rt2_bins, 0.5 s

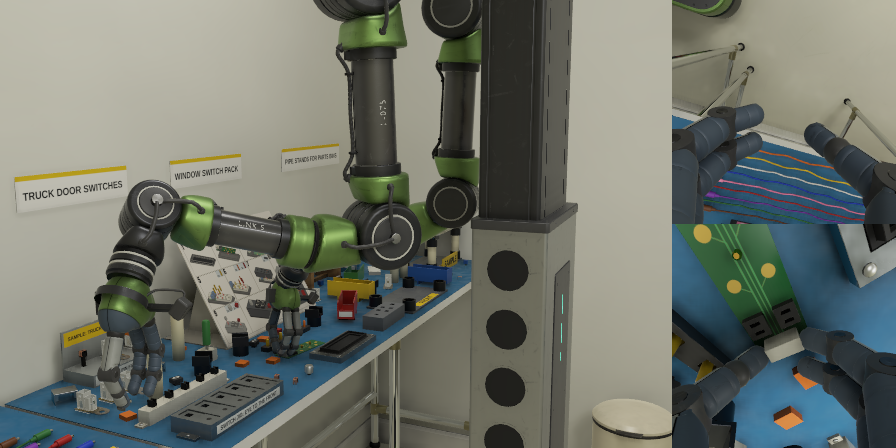R 458 -147 13, -2 21 -98, -89 45 12, 21, tips 0 -20 146, 12 20 147, -12 17 147. L 271 521 183, 0 0 -100, -22 98 0, 29, tips 0 24 145, 12 -23 146, -12 -23 146. Base. Camera -392 1211 545, 46 -88 -16, -89 -46 -1

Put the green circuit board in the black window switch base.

0 128 128 128 128 128 128 219 128 125 127 128 132 127 128 122 128 128 128 128 128 128 128 195 128 128 128 128 128 128 128 128 128 128 128 128
